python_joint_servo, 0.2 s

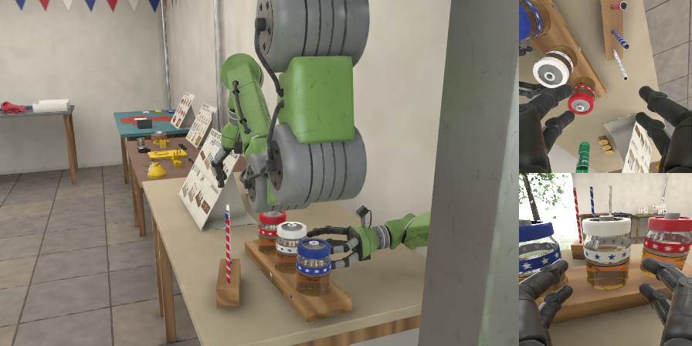R joints 12 18 -7 53 -132 110 119, 477 -33 74, 16 98 -10, 99 -16 0, 88, tips 18 -52 147, 18 52 146, -18 52 147, -18 -52 147. L joints -5 -9 63 73 120 150 9, 520 147 260, 24 -5 -97, 42 90 6, 79, tips 19 47 146, 18 -48 147, -18 -48 146, -18 48 146. Torso joints 795. Base. Camera -456 444 543, 91 -32 -25, -33 -94 -1
right.servo_j([0.218, 0.311, -0.122, 0.929, -2.309, 1.922, 2.077])
right.gripper.move(0.088)
right.move_thumb(0.018, -0.052, 0.147)
right.move_index(0.018, 0.052, 0.146)
right.move_middle(-0.018, 0.052, 0.147)
right.move_ring(-0.018, -0.052, 0.147)
left.servo_j([-0.094, -0.159, 1.105, 1.270, 2.100, 2.611, 0.163])
left.gripper.move(0.079)
left.move_thumb(0.019, 0.047, 0.146)
left.move_index(0.018, -0.048, 0.147)
left.move_middle(-0.018, -0.048, 0.146)
left.move_ring(-0.018, 0.048, 0.146)
torso.move(0.795)
base.move(0.000, 0.000, 0.000)

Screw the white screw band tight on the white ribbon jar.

right.servo_j([0.218, 0.308, -0.119, 0.934, -2.309, 1.923, 2.081])
right.gripper.move(0.087)
left.servo_j([-0.140, -0.143, 1.077, 1.243, 2.094, 2.620, 0.581])
left.gripper.move(0.080)
left.move_thumb(0.019, 0.048, 0.146)
